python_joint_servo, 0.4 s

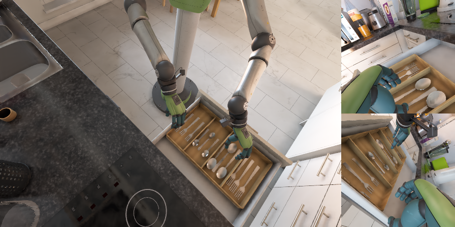R joints 77 -7 -91 38 75 -39 -21, 719 135 141, 30 -13 -94, 44 90 2, 46, tips 15 16 124, 21 77 125, 4 78 125, -12 78 122, -28 80 109. L joints 58 36 -60 52 21 -56 91, 757 436 93, 32 -5 -95, -52 -84 -13, 46, tips 15 -16 124, 21 -77 125, 4 -77 125, -12 -78 121, -28 -80 110. Camera 1019 185 801, -44 -9 -90, -32 95 6
right.servo_j([1.348, -0.130, -1.580, 0.659, 1.317, -0.679, -0.366])
right.gripper.move(0.046)
right.move_thumb(0.015, 0.016, 0.124)
right.move_index(0.021, 0.077, 0.125)
right.move_middle(0.004, 0.078, 0.125)
right.move_ring(-0.012, 0.078, 0.122)
right.move_little(-0.028, 0.080, 0.109)
left.servo_j([1.019, 0.623, -1.055, 0.911, 0.366, -0.981, 1.591])
left.gripper.move(0.046)
left.move_thumb(0.015, -0.016, 0.124)
left.move_index(0.021, -0.077, 0.125)
left.move_middle(0.004, -0.077, 0.125)
left.move_ring(-0.012, -0.078, 0.121)
left.move_little(-0.028, -0.080, 0.110)

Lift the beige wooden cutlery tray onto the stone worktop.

right.servo_j([1.370, -0.171, -1.580, 0.600, 1.318, -0.727, -0.380])
right.move_middle(0.004, 0.077, 0.125)
left.servo_j([1.061, 0.492, -1.054, 0.851, 0.336, -1.198, 1.654])
left.move_thumb(0.016, -0.017, 0.124)
left.move_little(-0.028, -0.079, 0.110)
